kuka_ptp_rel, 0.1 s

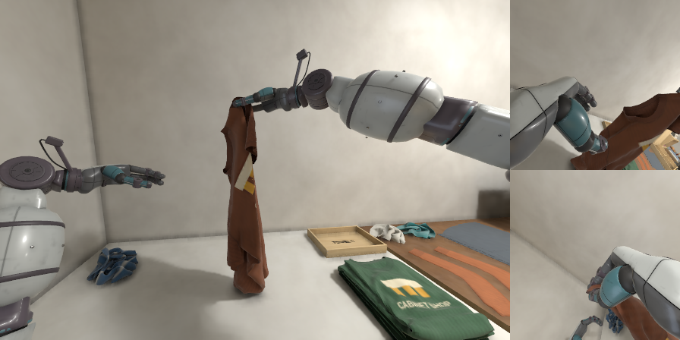R joints 151 42 -89 80 129 -33 64, 858 -43 701, 0 98 -18, 100 1 0, 0, tips 21 46 153, 31 61 155, 5 59 153. L joints 88 19 10 91 71 -90 52, 840 235 453, 0 -97 -26, -100 0 0, 75, tips 21 -10 153, 30 -105 154, 6 -105 154. Torso joints 354. Base. Head -8 8. Camera 251 -13 565, 98 -14 -14, -14 -99 0

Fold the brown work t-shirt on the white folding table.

R: PTP_REL {A1 -0.15, A2 -0.10, A3 0.54, A4 -0.36, A5 0.37, A6 -0.58, A7 -0.51}
